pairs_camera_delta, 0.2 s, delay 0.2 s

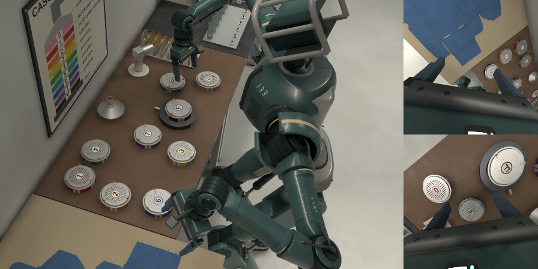R -58 -235 1890, 3 73 68, -57 58 -59, 94. L -66 240 1293, -44 53 73, -40 -84 37, 110. Base. Camera 2141, 9 -66 -74

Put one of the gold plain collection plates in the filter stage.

R: position x=+13 y=-63 z=+49 rotation rx=+8.1 ry=-13.8 rz=+2.8 | L: position x=+0 y=+0 z=+0
